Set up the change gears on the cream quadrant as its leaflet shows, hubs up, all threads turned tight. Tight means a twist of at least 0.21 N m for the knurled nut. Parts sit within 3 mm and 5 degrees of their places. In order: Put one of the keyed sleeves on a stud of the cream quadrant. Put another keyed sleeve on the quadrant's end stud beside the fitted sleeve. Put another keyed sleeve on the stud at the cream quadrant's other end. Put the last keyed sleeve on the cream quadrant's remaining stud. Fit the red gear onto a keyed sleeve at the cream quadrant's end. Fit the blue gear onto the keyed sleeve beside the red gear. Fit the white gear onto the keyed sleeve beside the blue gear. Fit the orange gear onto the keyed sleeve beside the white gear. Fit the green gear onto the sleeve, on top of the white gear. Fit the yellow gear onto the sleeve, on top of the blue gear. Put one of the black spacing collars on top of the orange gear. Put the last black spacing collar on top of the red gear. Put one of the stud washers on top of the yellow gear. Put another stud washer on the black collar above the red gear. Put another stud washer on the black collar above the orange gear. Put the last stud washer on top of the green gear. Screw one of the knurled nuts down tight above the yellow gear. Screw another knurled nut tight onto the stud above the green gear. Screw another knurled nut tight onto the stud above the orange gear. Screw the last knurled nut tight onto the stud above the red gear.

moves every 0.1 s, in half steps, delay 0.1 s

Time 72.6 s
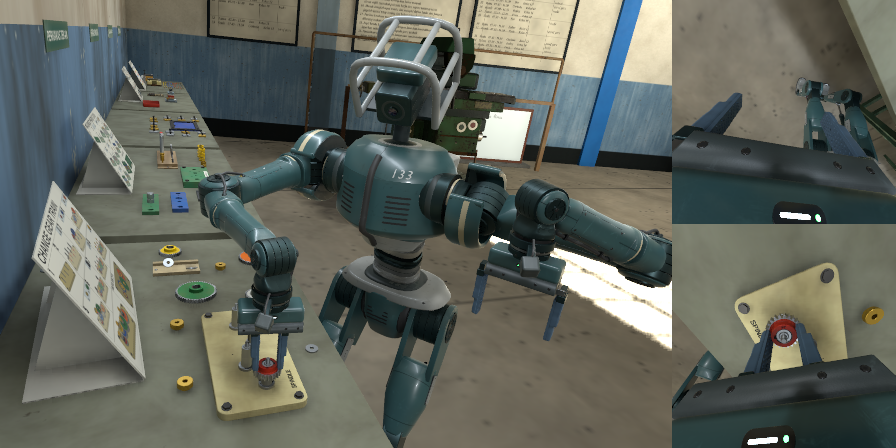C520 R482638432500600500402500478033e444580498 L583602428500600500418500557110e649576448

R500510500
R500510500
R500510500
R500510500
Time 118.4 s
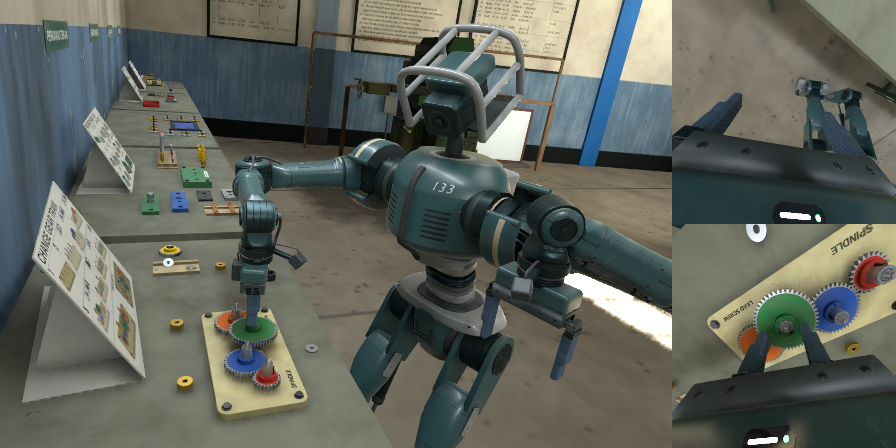C520 R469631465499600500505500400050e456578538 L578602405500600500439500579110e647577405

R447472575
R442486582500504498500
R441494584500506498500
R441498584502506500500e501490585
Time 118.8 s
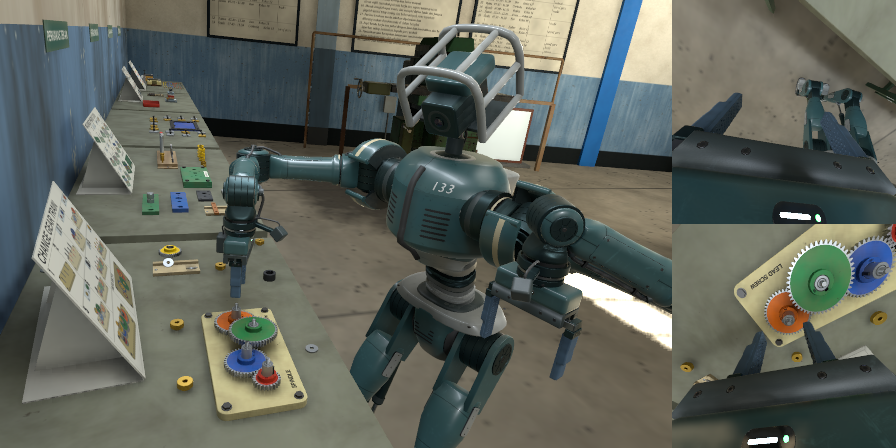C520 R455625484500600499501499400052e453575560 L578602406500600500439500579110e647577405

R442500582502506500500
R440500582500506500500
R441500584500506500500
R441500586502506500500
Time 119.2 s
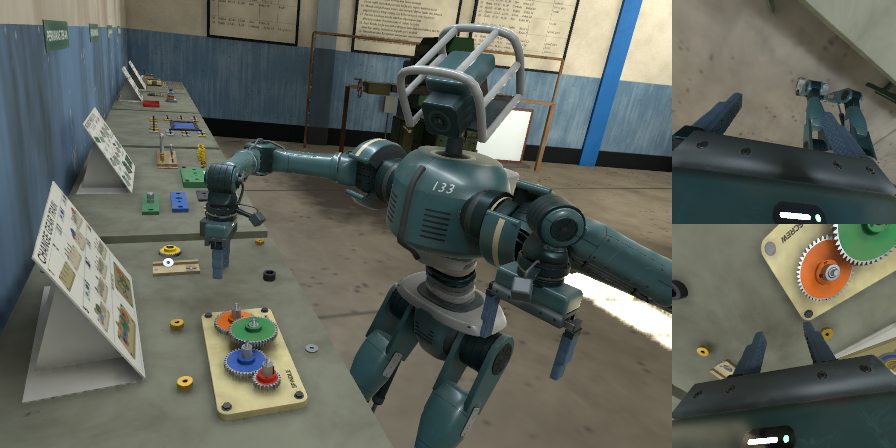C520 R442625502500600499497499400052e455574577 L578602406500600500439500579110e647577405

R441500584502506500500
R441500584500506502500
R441500584500506502500
R440500582500506500500
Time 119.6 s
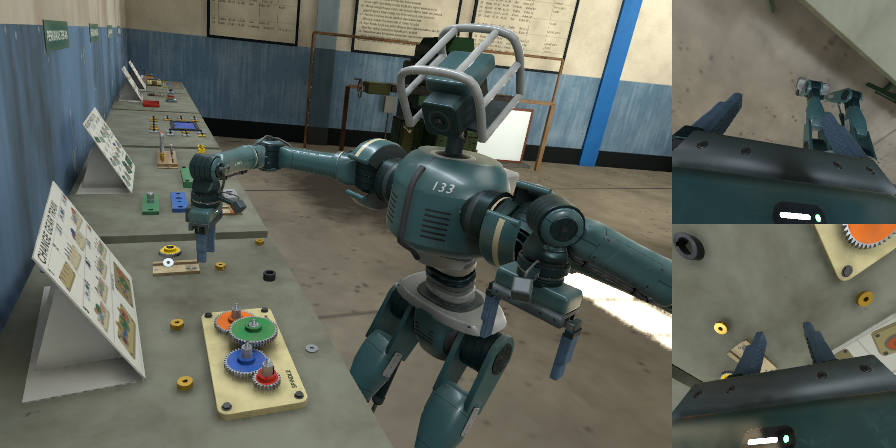C520 R429625521500600499493499400052e460575590 L578602406500600500439500579110e647577405

R439500585502506500500e518492538
R441502584502506500500
R440502582500506500500
R440508582500506500500
